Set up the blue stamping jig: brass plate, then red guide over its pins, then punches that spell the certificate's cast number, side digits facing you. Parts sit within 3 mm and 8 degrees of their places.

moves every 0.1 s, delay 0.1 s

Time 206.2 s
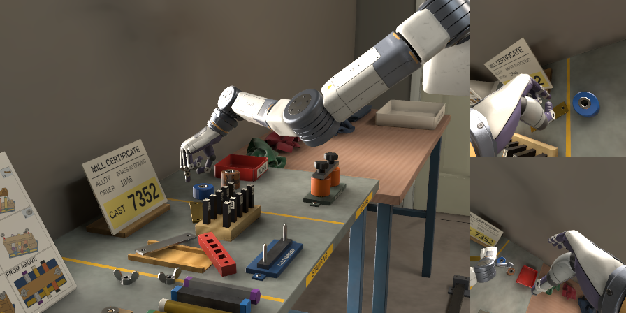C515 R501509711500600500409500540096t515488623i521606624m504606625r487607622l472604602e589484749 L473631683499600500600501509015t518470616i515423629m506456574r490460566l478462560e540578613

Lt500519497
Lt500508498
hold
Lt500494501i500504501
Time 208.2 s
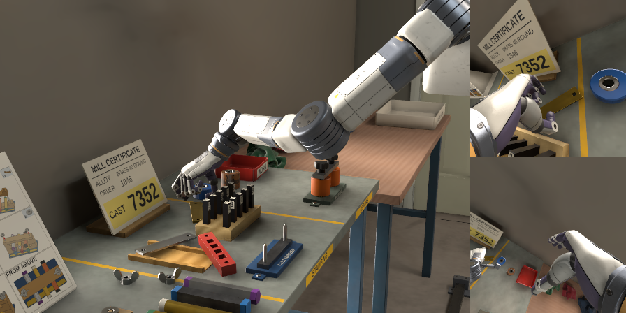C515 R501509711500600500409500540096t515488623i521606624m504606625r487607622l472604602e589484749 L474644669500600500599500512026t516482607i516425608m506457574r490460566l479461559e543582602

hold
hold
L500505500
L500511500
L500516500
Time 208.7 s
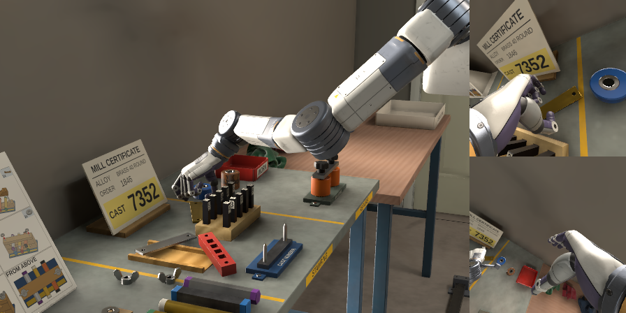C515 R501509711500600500409500540096t515488623i521606624m504606625r487607622l472604602e589484749 L474646669500600500599500512025t516481606i516425607m506457574r490460566l478461559e544583603

L500518500500501501500
L500516500
L500510500
L500504500
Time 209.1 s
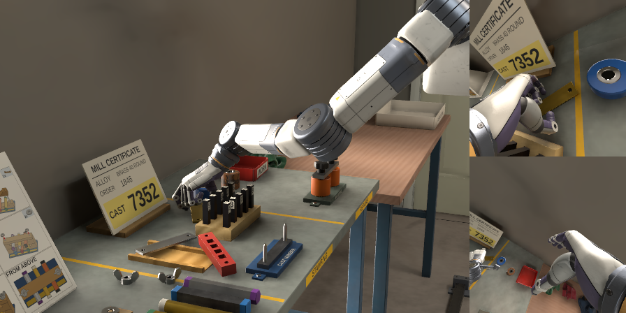C515 R501509711500600500409500540096t515488623i521606624m504606625r487607622l472604602e589484749 L474652669500600500599500511025t516481606i516425607m506457574r490460566l478461559e545584604

hold
hold
Lt501496500i500505500
hold
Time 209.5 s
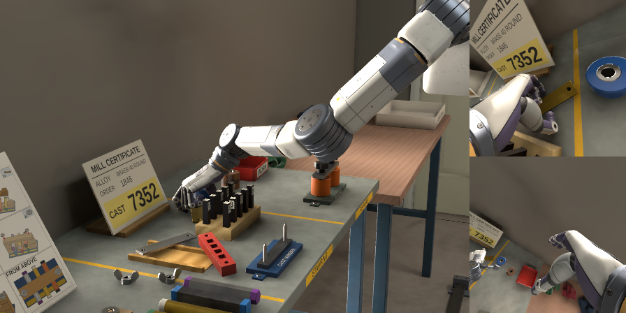C515 R501509711500600500409500540096t515488623i521606624m504606625r487607622l472604602e589483749 L474652669499600500599501511025t516481606i516425607m506457574r490460566l478461559e545584605

Lt501496500
Li500504501
L500501500i500504501
L500502500t500497500i500504500
Lt500497500i500505500
Lt500499500i500501500
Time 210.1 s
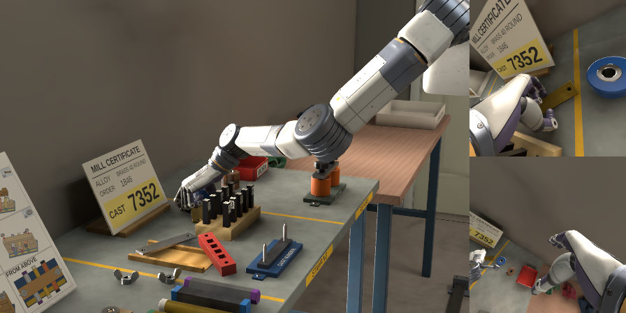C515 R501509711500600500409500540096t515488623i521606624m504606625r487607622l472604602e589483749 L473653669499600500599501511016t517476606i517433607m506457574r490460566l478461559e545584605

L501503501t500497499i500504499m500500499r500500499l501500499
Lm500500497r500500498l501500498
Li501505499r500500497
L500504500t501496499m500500497l500500498
Li501506498m500500497r500500497l500499498
Lt501495498i501507498m500500497
hold
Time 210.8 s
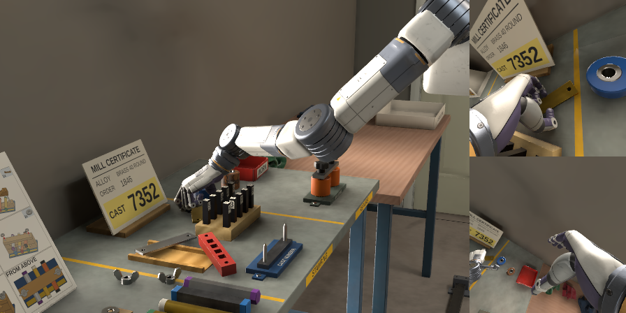C515 R501509711500600500409500540096t515488623i521606624m504606625r487607622l472604602e589484749 L473653669499600500599501511016t517475606i517432607m506457570r490460562l479460556e545584605

Lt500494498i501508498m500500497r500499498l500499498
hold
Lt500492497i501509497r500499498l500499498
L501502500i502510497m500499498r500499498l500500498
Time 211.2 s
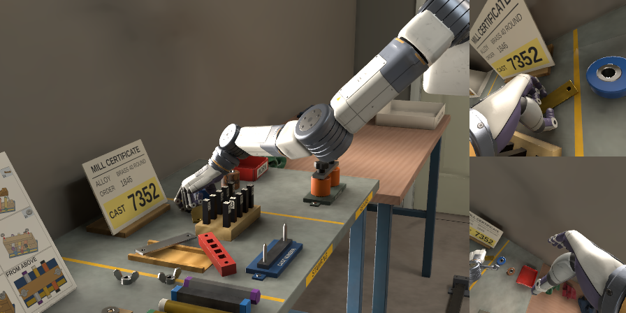C515 R501509711500600500409500540096t515488623i521606624m504606625r487607622l472604602e589484749 L473653669499600500599501511016t517475606i517432607m506456567r490459560l478459554e545584605

L501499500
L500495500t501490497i502511496m500499498r500499498
L500490500
L500485500t501489496i502511495m500500498r500499498l500499499
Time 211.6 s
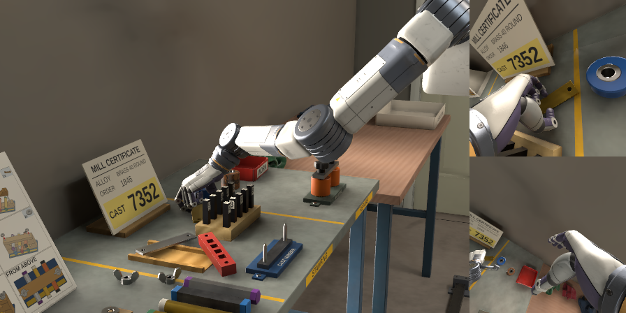C515 R501509711500600500409500540096t515488623i521606624m504606625r487607622l472604602e589484749 L474652669500600500599500511016t517475607i518433608m506455565r490458558l478459553e545584604

L500483500
L499486500
L499492501
hold
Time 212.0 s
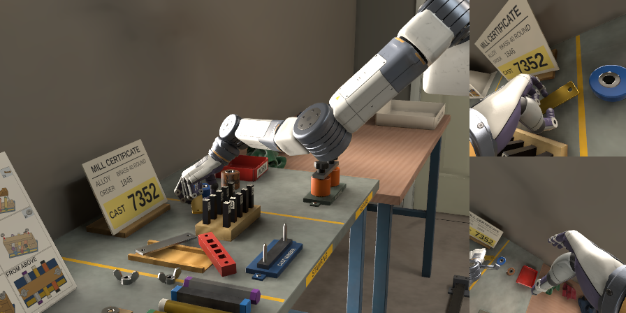C515 R501509711500600500409500540096t515488623i521606624m504606625r487607622l472604602e589483749 L474646669499600500599501511016t517475607i518433608m506455563r490457557l478458552e544583602

hold
L501500500
L501498500
L501492500
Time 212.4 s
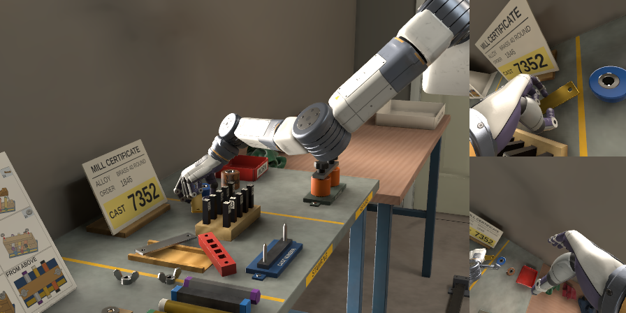C515 R501509711500600500409500540096t515488623i521606624m504606625r487607622l472604602e589483749 L474646669500600500599500511016t517475607i518433608m506455563r490457557l478458552e544583603

L501484499
L502471495500502500500
L505461491500504500500
L510458482500506500500e495488465
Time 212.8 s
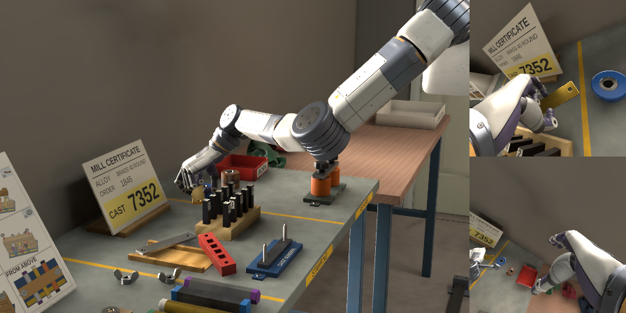C515 R501509711500600500409500540096t515488623i521606624m504606625r487607622l472604602e589484749 L474635667499600500600501509016t517475607i518433608m506455563r490457557l478458552e543581597

L517465474500507499500e499488457
L521476466500508499500e505490451
L525487461500508499500e512491448
L526495458500508499500e516489447
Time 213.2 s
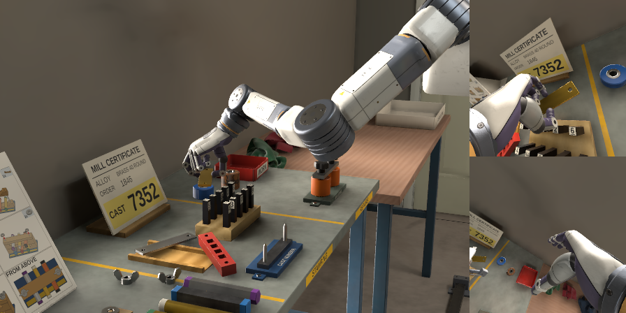C515 R501509711500600500409500540096t515488623i521606624m504606625r487607622l472604602e589484749 L481625657500600500600500499016t517475607i518433608m506455563r490457557l478458552e543578584

L526499458500508499500e518486448
L526501458500508500500e520483449
L527501458500508500500e521478450
L527500458500508499500e521473452
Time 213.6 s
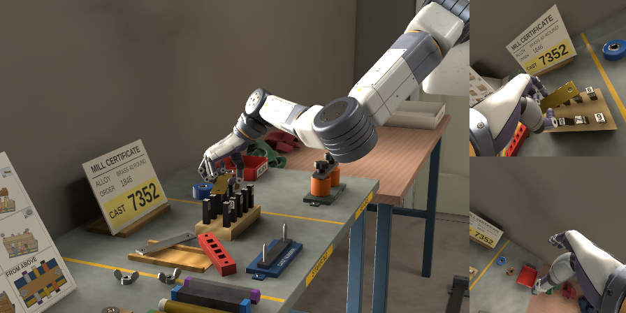C515 R501509711500600500409500540096t515488623i521606624m504606625r487607622l472604602e589484749 L493625638499600500599501487016t518475607i518433608m506455563r490457557l478458552e552570558

L526500458500508499500e521468455
L526501458501508499500e522463457
L526501458501507500500e521458462
L527501458500507500500
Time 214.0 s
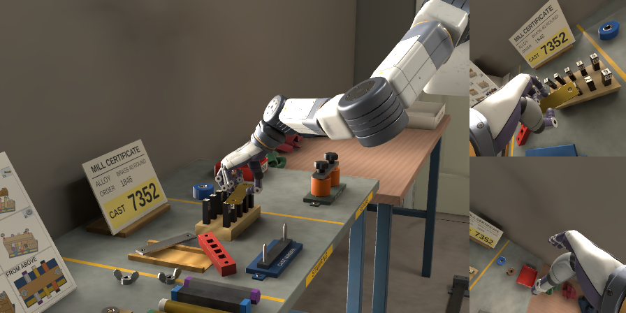C515 R501509711500600500409500540096t515488623i521606624m504606625r487607622l472604602e589484749 L504625620500600501597500476016t517475607i518433608m506455563r490457557l478458552e561556540

L527500459500508499500
L526502459500508499500
L525504459500508500500
L524510461500506500500
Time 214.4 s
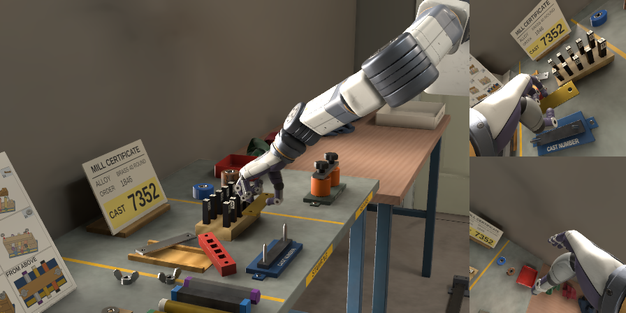C515 R501509711500600500409500540096t515488623i521606624m504606625r487607622l472604602e589484749 L513626606500600501594500467016t517475607i518433608m506455563r490457557l478458552e566540532

L521515466500505499500
L514518478500503499500
L507516489
L502510498
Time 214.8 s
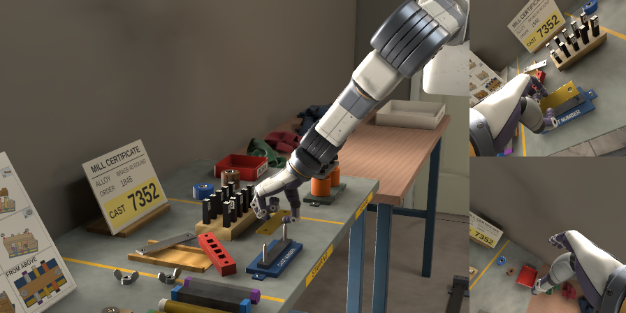C515 R501509711500600500409500540096t515488623i521606624m504606625r487607622l472604602e589484749 L520633594501600501592500461016t518475607i518433608m506455563r490457557l478458552e569528529

hold
hold
L500499500
hold
L499502499501500501500
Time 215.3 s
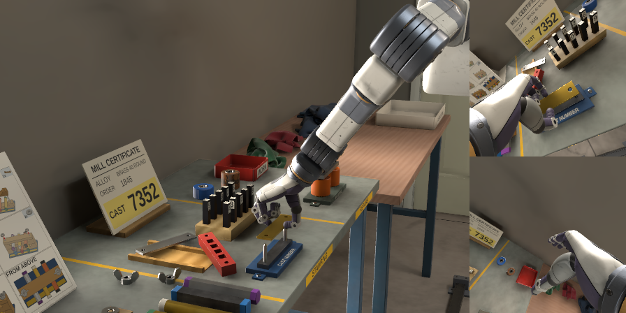C515 R501509711500600500409500540096t515488623i521606624m504606625r487607622l472604602e589484749 L520634594501600501592500461016t517475607i518433608m506455563r490457557l478458552e569529529

L499506499502501501500
L499509499502501501500
L500510499
L500511500
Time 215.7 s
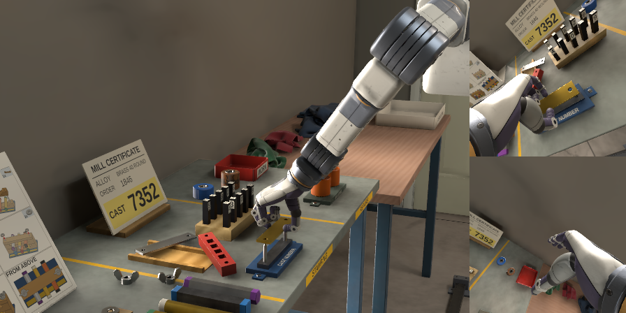C515 R501509711500600500409500540096t515488623i521606624m504606625r487607622l472604602e589484749 L520637594500600503592502460016t517475607i518433608m506455563r490457557l478458552e569531529

L501511500
L500510500
L500510500
L500510500
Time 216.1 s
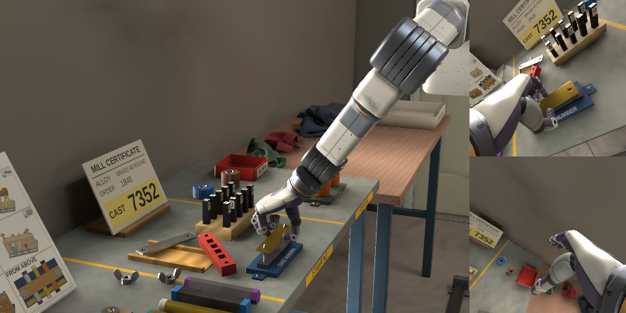C515 R501509711500600500409500540096t515488623i521606624m504606625r487607622l472604602e589484749 L520641594500600503592502460016t518475607i518433608m506455563r490457557l478458552e569536529

L500510500
L501509500
L500508500
L500506500
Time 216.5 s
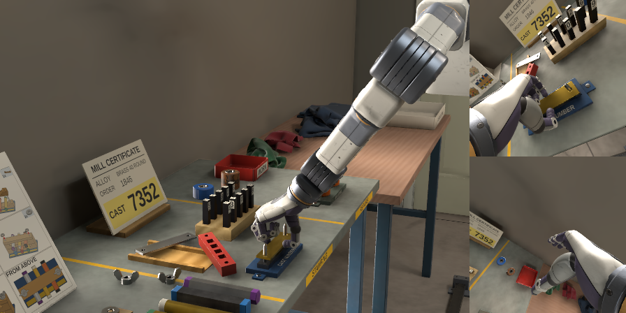C515 R501509711500600500409500540096t515488623i521606624m504606625r487607622l472604602e589484749 L520645594500600503592502460016t518475607i518433608m506455563r490457557l478458552e569539530

L500504500
L500502500
hold
hold
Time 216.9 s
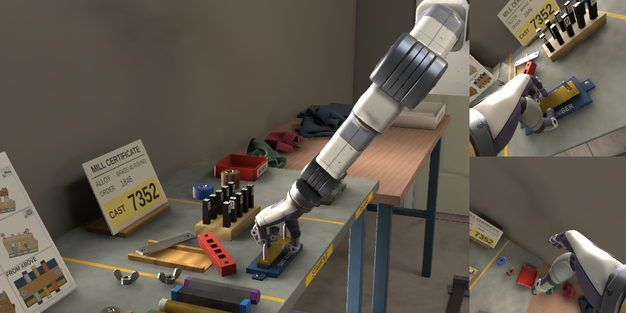C515 R501509711500600500409500540096t515488623i521606624m504606625r487607622l472604602e589484749 L520647594500600503592502460016t518475607i518433608m506455563r490457557l478458552e569540530

L500501500t501494498i500506498
Lt500500501i500501500
Lt500502500i500498500
Lt499505500i500496500
